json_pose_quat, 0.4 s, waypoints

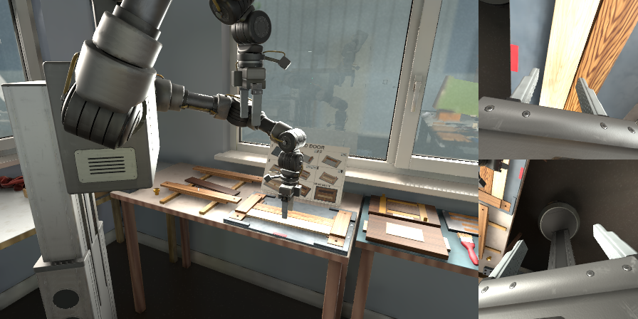R 379 -79 477, 0 0 -100, 0 -100 0, 110. L 595 144 65, 0 0 -100, 64 77 0, 62. Base. Camera 192 -791 593, 21 93 -30, 98 -22 0
{"right": {"position": [0.379, -0.079, 0.477], "rotation": [0.000, 1.000, 0.000, 0.000], "gripper": 0.110}, "left": {"position": [0.595, 0.144, 0.065], "rotation": [0.001, -0.338, -0.941, -0.002], "gripper": 0.062}, "base": [0.000, 0.000, 0.000]}

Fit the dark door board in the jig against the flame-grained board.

{"left": {"position": [0.583, 0.128, 0.072], "rotation": [0.002, -0.338, -0.941, -0.001]}}
